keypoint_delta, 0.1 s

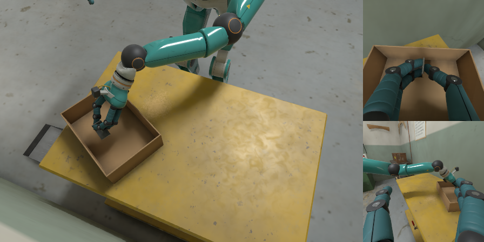R -244 500 757, 59 7 -80, -80 -2 -60, 126, tips 0 -75 146, 12 74 147, -12 74 147. L -276 674 363, -56 67 -49, -65 1 76, 0, tips 0 8 145, 12 -8 146, -12 -8 146. Camera 780, -3 88 48, 100 4 0

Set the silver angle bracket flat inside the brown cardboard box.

R500500500 L483527499496497505501497498t500490495i500508496m500508496
